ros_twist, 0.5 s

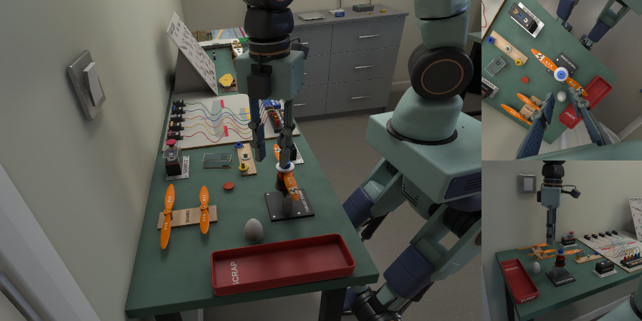R 421 71 170, 0 0 -100, -74 67 0, 37. Camera 567 540 494, -15 -81 -57, -97 23 -8

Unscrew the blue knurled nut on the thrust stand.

twist: {linear: {x: -0.061, y: -0.041, z: -0.006}, angular: {x: 0.00, y: -0.01, z: -0.41}}
gripper: {position: 0.037}
